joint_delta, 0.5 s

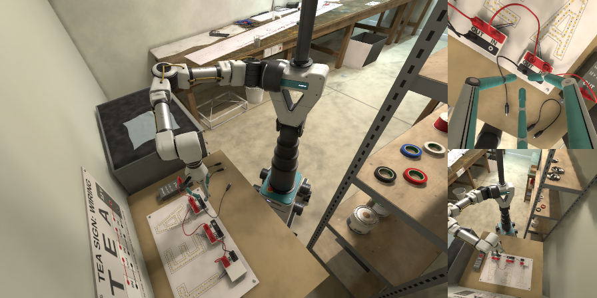R joints 111 47 -115 95 -82 75 -19, 556 -196 92, 6 0 -100, -43 -90 -3, 26, tips 0 -20 200, 17 10 199, -17 10 200. Torso joints 322. Base. Camera 860 178 835, -56 -42 -72, -50 86 -11

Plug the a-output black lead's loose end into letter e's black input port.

R511523473674469481427499t500500500i500500500m500500500 T494 B500500500
